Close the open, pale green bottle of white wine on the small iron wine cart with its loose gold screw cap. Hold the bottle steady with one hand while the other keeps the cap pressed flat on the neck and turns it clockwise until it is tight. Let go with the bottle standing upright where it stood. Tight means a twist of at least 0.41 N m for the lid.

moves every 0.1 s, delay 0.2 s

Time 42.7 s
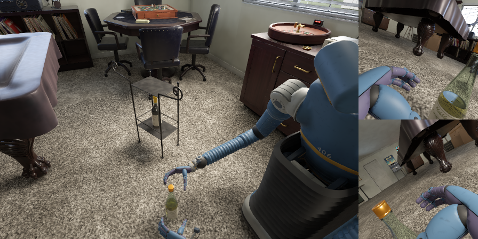C537 R495764427464521409407493535112t515479641i523605642m506605642r490605638e646730512 L493787386494541591599511502116t515525640i523392642m506392642r490392637e634740309

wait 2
Rt500498500i500501500m500501500r499490500
Rt500497499i500504500m500503500r499457491
Rt500496498i500505500m501505499r500434465
Rt500497499m501505500r502441439
Rt500498499r502471448
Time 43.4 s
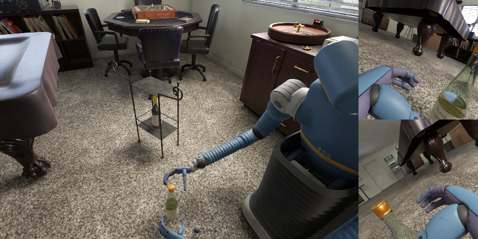C537 R495764427464521409407493535115t515476640i523607642m506606642r489590637e646730512 L493787385494541591599511502116t515525640i523392642m506392642r490392637e634740309

Rr502493470
Rr501500489
hold
Rr500500498
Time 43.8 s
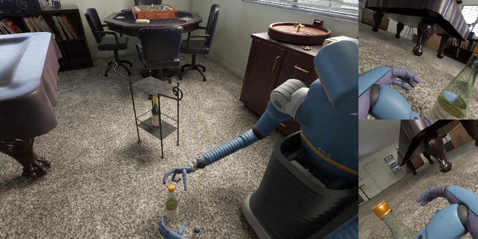C537 R495764427464521409407493535116t515473639i523610642m507611642r491532575e646730512 L493787385494541591599511502116t515525640i523392642m506392642r490392637e634740309

hold
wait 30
R498495500500495500500t500509503i500498500m500498500 L500502512
R494491499500490500500t500521503i500495500m500495500e471487527 L499507524
R491488499500487500500t500523503i500492500m500491500e461482533 L498510533
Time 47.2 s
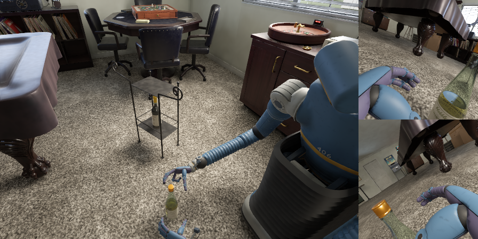C537 R495764427464521409407493535116t515473638i523610642m507611642r491532571e646730512 L493787385494541591599511502116t515525640i523392642m506392642r490392637e634740309

R491487498500485500500t500520502i501490500m500490500e457480531 L498511535t500499500i500502500m500502500r500502500
R490485497500483500500i501489500m500489500e453477529 L498507536t500496501i500505500m500505500r500505500e486496519
R490485497500482500500i500489500m500489500e450475527 L498506533e483493508
R489486498501482500500i500489500m500489500 L498504530t500491503i500503501m500502500e482492502
